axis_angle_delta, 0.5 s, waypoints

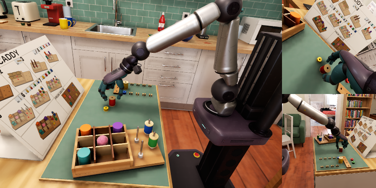R 579 -5 903, 0 0 -100, 100 9 0, 42, tips 15 19 124, 24 75 126, 7 75 126, -10 40 66, -22 39 60. Base. Camera 551 626 1310, -13 -84 -52, -99 10 10

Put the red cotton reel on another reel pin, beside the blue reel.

position: 0.0 0.0 -0.4; rotation: -0.32 -0.90 -0.31 0.3; gripper: 3.3; thumb: 0.0 0.5 0.0; index: 0.0 -0.6 0.0; middle: 0.0 -0.5 0.0; ring: 0.0 0.0 0.0; little: 0.0 0.0 0.0
base: 0.0 0.0 0.0
